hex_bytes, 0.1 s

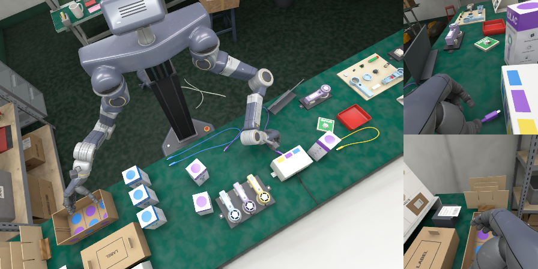R -597 864 113, 26 71 -66, -93 0 -36, 93, tips 15 -7 124, 21 101 125, 3 100 125, -13 101 122, -27 98 106. L 260 1052 421, 32 91 -25, -62 0 -79, 12, tips 15 -28 124, 15 -65 125, 6 -44 75, -10 -40 66, -21 -39 60. Base. Camera 1111, -11 90 43, 99 12 0

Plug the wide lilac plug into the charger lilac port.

80080080080080080008580080080080080080080080080080080080080080080081680E87081E7FC7C0E04800800800800800800800800800800800800800800800800800800
